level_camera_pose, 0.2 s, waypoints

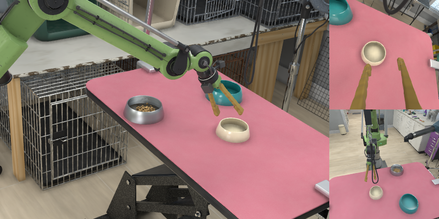R 302 941 1705, 53 84 15, 77 -39 -50, 80. Camera 1071, 4 49 87, 100 -8 0
R576735676553584515577461450080

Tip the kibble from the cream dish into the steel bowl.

R573732675552584515577461450096
